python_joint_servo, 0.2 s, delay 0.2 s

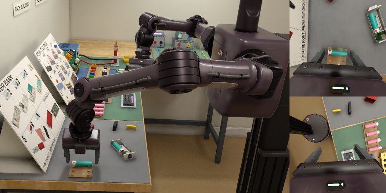R joints 120 89 -111 123 -84 17 -134, 372 -317 133, 5 29 -96, 99 -16 0, 110. L joints 103 31 -125 79 -48 28 -126, 576 138 32, 0 -33 -94, -100 1 0, 82. Torso joints 745. Base. Camera 479 1108 639, -9 -93 -36, -100 6 7
right.servo_j([2.091, 1.545, -1.945, 2.151, -1.472, 0.296, -2.337])
right.gripper.move(0.110)
left.servo_j([1.797, 0.539, -2.184, 1.374, -0.831, 0.495, -2.199])
left.gripper.move(0.082)
torso.move(0.745)
base.move(0.000, 0.000, 0.000)

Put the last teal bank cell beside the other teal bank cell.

left.servo_j([1.796, 0.534, -2.185, 1.365, -0.834, 0.504, -2.200])
left.gripper.move(0.042)
